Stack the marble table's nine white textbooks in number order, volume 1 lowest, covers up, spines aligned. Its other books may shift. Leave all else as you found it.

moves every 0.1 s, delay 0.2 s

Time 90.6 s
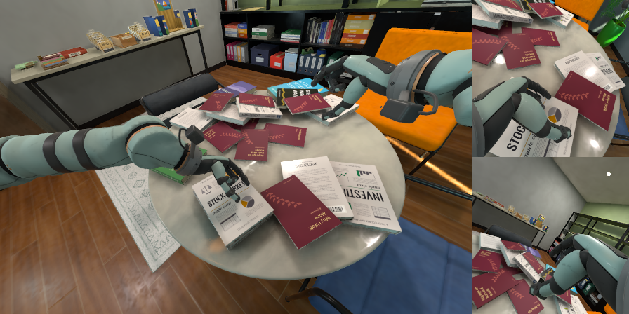C546 R534541324460580545487447584041t513503604i512575605m505537562e603563250 L492577298562555444471450418041t513497604i513424605m505464562e386536282 E515524

B464503568
B467503562
B473503552
B479503540
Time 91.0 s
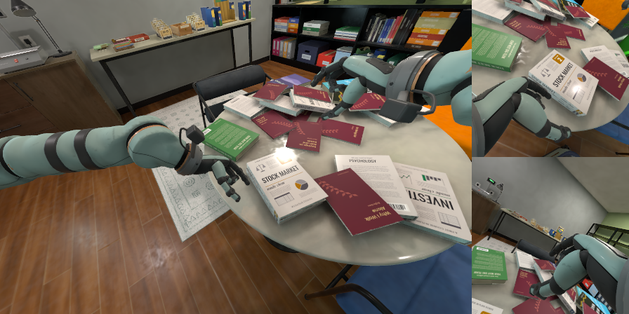C546 R534541324460580545487447584041t513503604i512575605m505537562e603563250 L492577299562555444471450418041t513497604i513424605m505464562e386536283 E515524

B486502527
B494500513
B503498509
B512495517
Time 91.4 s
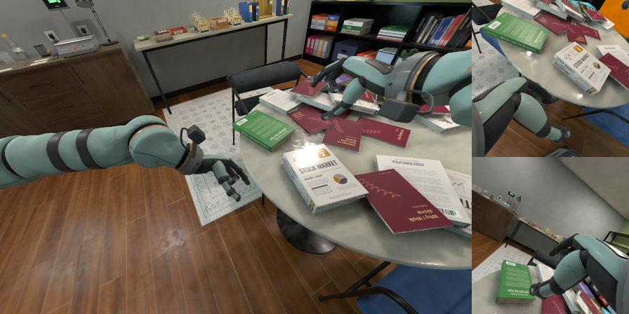C546 R535542325460580545487447584041t513503604i512575605m505537562e604564251 L492577299562555444471450418041t513497604i513424605m505464562e387537284 E515524

B522491532
B532488546
B540486556
B545485563
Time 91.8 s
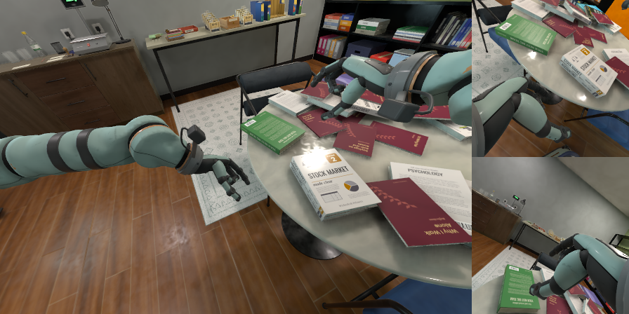C546 R534542325460580545487447584041t513503604i512575605m505537562e603564251 L492577300562555444471450418041t513497604i513424605m505464562e387537284 E515524

B548484569
B548484570
B546484567
B542485561
